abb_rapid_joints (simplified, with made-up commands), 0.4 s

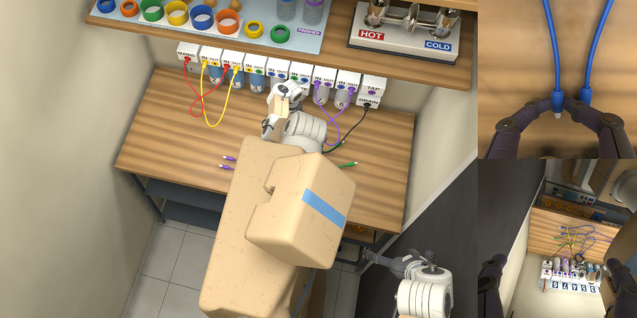R joints 119 11 -81 100 -66 33 4, 297 37 536, -10 48 -87, -98 -21 0, 126, tips 0 -74 146, 0 74 147. L joints -20 20 92 53 -41 -60 -51, -67 669 15, -1 12 -99, -100 -1 0, 9, tips 0 13 145, 0 -12 146. Torso joints 752. Base. Camera 47 -287 1622, -15 41 -90, 97 24 -6
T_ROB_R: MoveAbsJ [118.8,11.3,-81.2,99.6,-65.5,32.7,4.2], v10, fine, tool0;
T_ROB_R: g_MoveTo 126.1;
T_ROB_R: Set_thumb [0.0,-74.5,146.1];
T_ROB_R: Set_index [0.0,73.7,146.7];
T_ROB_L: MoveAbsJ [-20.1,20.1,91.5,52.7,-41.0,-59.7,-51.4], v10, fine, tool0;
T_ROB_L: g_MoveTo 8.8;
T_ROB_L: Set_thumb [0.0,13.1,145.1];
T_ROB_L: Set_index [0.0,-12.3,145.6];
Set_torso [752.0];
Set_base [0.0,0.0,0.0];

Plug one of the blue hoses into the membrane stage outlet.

T_ROB_R: MoveAbsJ [118.8,11.2,-81.2,99.5,-65.5,32.7,4.1], v10, fine, tool0;
T_ROB_R: Set_thumb [0.0,-74.4,146.1];
T_ROB_L: MoveAbsJ [-28.2,24.1,80.0,50.6,-51.3,-49.5,-31.0], v150, fine, tool0;
T_ROB_L: g_MoveTo 0.0;
T_ROB_L: Set_thumb [0.0,-11.3,132.1];
T_ROB_L: Set_index [0.0,21.9,124.6];
Set_base [0.2,0.0,0.0];
